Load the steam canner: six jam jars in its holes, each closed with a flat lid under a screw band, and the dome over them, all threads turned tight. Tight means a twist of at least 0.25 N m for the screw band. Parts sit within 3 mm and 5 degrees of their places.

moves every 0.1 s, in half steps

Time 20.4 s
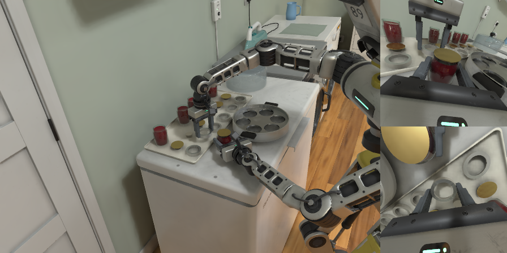C532 R497680521499600500425500434059e564610545 L514680509461509592592500539059e569664396

R530416474500400498500
R544430462500398500500
R558456450500396500500
R566482444501398498500
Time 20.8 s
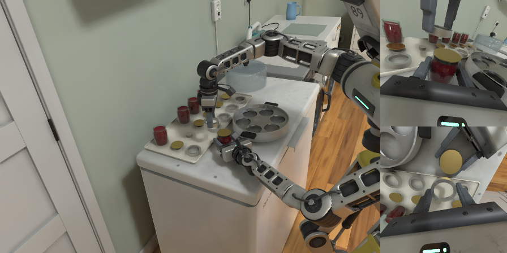C532 R507665513499600500493500400059e569604550 L514680509461509592592500539059e570664396

R558508452501412498500
R541524465500432498500e506504507
R522522482498462499500
R507508494
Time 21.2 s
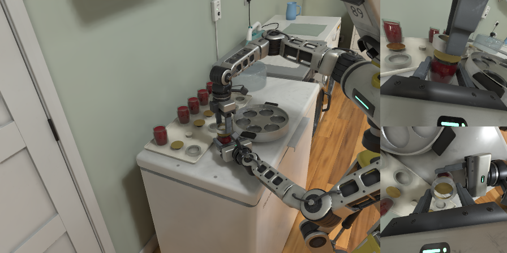C532 R516668505500600500543500410059e570604552 L514680509461509592592500539059e570664396

R500502500500498500500
hold
hold
R500508500
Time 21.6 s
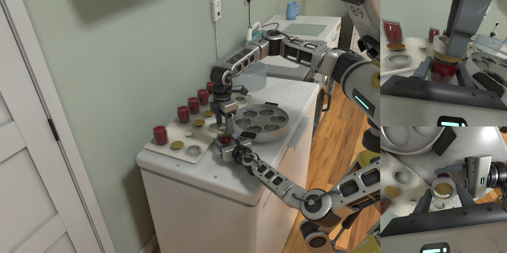C532 R516668505500600500544500410059e570604552 L514680509461509592592500539059e570664396

R500516500
R500522500
R500524500500508500500
R500516500500550500500
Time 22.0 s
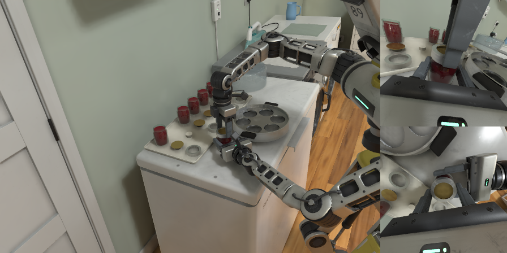C532 R516673505500600500537500407059e570606551 L514680509461509592592500539059e570664396

R500506500500594500500
R502502500500614500500e500494498
R502502500500620500500
R502502500500620500500 L500500500
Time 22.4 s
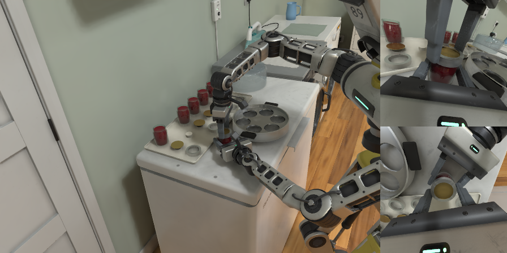C532 R516673505500600500454500411059e570605551 L514680509461509592592500539059e569664396

R500502500500618500500e500492498
R500502500500618500500
R500502500500618500500
R500502500500618500500
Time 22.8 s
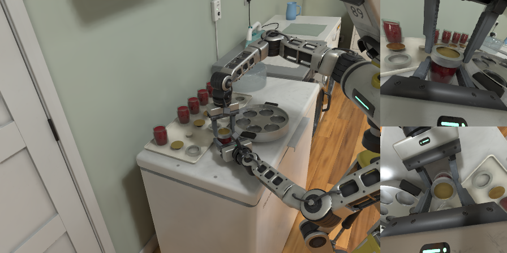C532 R516673505500600500402500480059e570604551 L514680509461509592592500539059e569664396

R500502500500618500500e500492498
R500502500500618500500
R500502500500618500500
R500502500500618500500
